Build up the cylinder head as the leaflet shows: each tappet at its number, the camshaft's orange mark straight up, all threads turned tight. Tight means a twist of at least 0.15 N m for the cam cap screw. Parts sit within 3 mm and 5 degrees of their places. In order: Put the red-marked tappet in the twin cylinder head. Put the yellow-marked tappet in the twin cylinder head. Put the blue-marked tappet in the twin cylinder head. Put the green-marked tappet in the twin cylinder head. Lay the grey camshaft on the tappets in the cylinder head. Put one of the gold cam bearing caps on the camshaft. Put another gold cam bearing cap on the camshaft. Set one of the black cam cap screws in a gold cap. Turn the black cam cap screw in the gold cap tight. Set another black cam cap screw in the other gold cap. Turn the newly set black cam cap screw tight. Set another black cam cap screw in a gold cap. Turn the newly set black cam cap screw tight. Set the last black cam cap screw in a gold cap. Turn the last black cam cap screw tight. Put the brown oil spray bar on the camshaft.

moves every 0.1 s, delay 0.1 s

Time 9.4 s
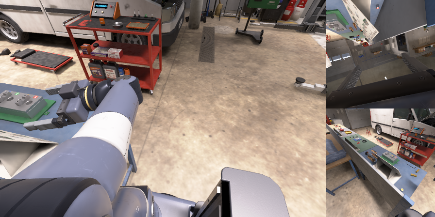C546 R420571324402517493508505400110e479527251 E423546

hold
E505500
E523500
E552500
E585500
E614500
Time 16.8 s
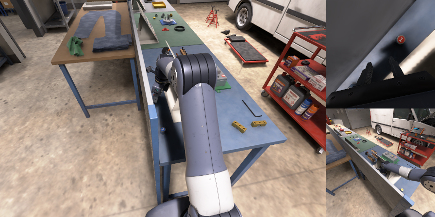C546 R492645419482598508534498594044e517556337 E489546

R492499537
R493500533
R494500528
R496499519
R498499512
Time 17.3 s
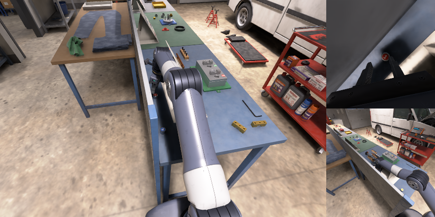C546 R489645435482598508534498594044e515570347 E489546

hold
hold
hold
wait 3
R501498499
hold
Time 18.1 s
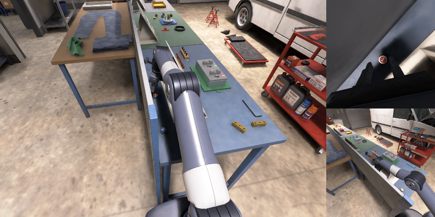C546 R489645437482598509534498594044e515575349 E489546

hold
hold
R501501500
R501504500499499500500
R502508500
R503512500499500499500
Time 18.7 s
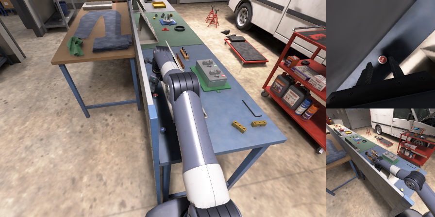C546 R489646437482598508534499594044e515576350 E489546

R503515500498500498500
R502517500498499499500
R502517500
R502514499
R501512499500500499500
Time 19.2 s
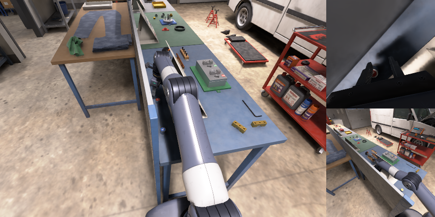C546 R490654437483598505533501594044e514581352 E489546

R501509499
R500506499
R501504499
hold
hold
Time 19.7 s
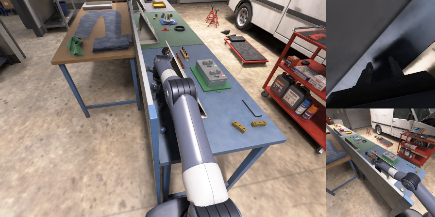C546 R490659437484599505533500594044e514583353 E489546

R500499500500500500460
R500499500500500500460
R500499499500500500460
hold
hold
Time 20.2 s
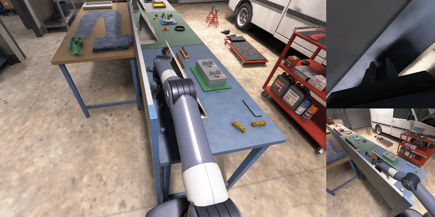C546 R490659437484599505533501594019e514584353 E489546

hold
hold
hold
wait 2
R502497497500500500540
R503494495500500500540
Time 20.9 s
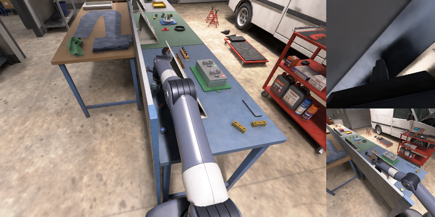C546 R490659437484599505533501594000e514583353 E489546

R504488490500500500540
R505485485500500500535
R508485480500500499500
R510487477499501498500
R511490473499502497500
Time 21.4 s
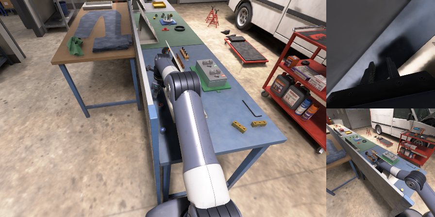C546 R493653430485599505533500594041e516569347 E489546

R512493472499502496500
R511495473499501496500
R509497477499501496500
R507498483499501497500
R504498490
